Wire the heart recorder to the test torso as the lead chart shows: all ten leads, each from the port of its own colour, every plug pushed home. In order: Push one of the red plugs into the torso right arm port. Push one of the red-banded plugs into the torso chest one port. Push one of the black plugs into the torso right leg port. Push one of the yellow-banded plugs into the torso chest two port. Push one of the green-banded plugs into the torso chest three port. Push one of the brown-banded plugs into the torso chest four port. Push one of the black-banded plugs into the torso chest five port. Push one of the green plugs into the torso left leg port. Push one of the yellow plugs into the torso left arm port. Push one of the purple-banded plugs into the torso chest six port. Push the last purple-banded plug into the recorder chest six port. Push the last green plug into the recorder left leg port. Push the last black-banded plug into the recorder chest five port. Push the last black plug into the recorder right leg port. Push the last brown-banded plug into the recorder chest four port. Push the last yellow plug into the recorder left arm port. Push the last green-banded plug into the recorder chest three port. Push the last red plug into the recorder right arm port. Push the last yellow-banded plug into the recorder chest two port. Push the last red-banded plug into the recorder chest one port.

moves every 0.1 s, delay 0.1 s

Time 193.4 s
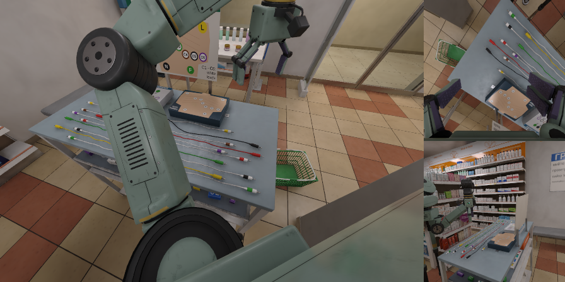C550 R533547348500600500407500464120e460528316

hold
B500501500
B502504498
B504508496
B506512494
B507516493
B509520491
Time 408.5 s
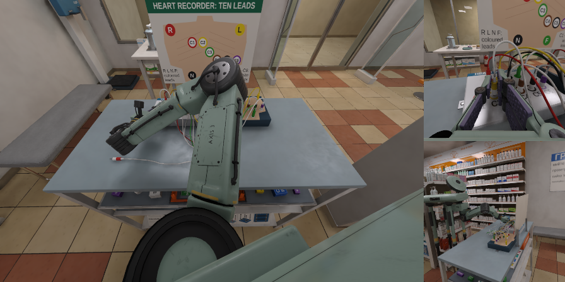C550 R444596382524513596597498476010e508544331

hold
R499504500
R500501500497500501510
R500500500498500501508
hold
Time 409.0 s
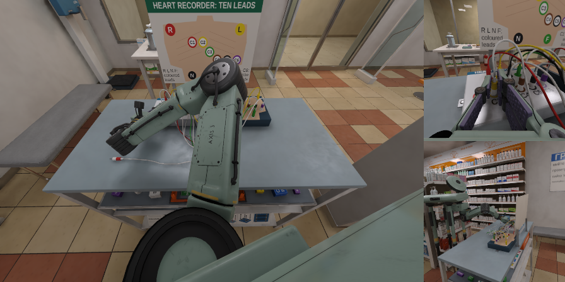C550 R444597382524515596597498476011e508544331

hold
R499499498
R498498491
R495494481500500500529
R491480471499500501500
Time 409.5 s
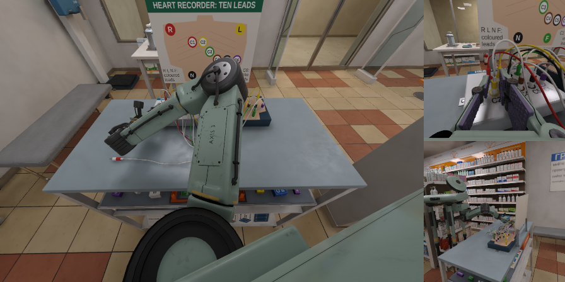C550 R443596380524516596597498476019e508544331

R489468465497502504500e492481493
R486474464492506512500e489482494
R484489469487509519500e487490497
R483499475485510522500e489498500
R483503477485511523500e493507504
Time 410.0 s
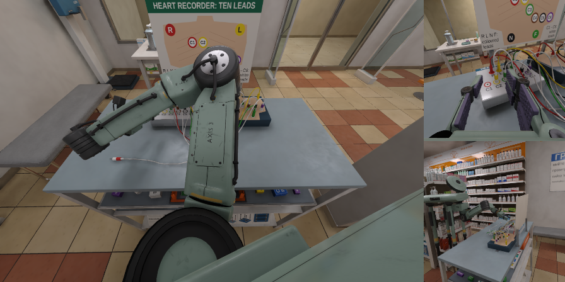C550 R437586363527531591594511469048e504538329

R483505477484512523500e494512506
R482505477484512523500e494513506
R483505477484513522500e495504502
R483505477483514520500e495501501
R482504477483516519500e494497499
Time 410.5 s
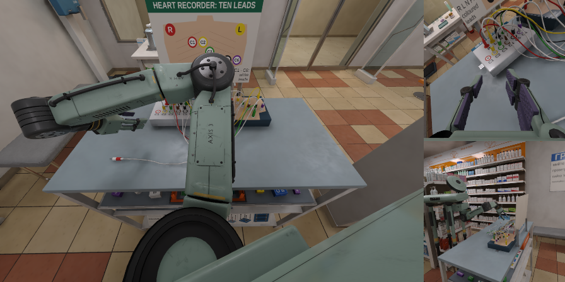C550 R428588350524566571574534443048e500541331

R483505477483517518500e495497499
R483504477483518516500e495504502
R483504477482518515500
R483504476482519514500
R483504477482520513500e496515506
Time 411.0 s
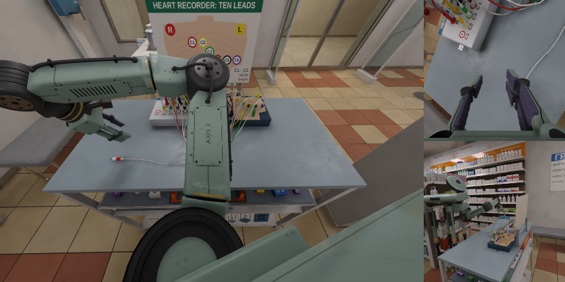C550 R418590337516591538539530413048e497543332

R484505479482519512500e501503501
R485506480483517511500e505503501
R489512484487513509500e505510503
R491519489491510507500
R496518494495505503500
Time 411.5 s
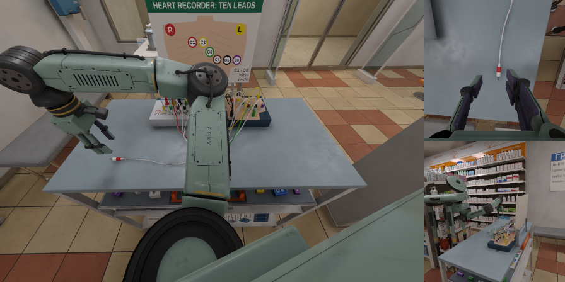C550 R411593326504600507506506400048e497548333

R499513498498502501500
R500506500
R500502500
hold
hold
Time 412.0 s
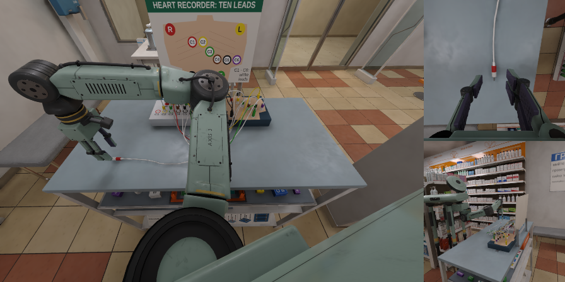C550 R409599324500600500498500400048e498552335

hold
R504507500500500500469
R509515500500499500500
R511519501
R510519501
R507516500
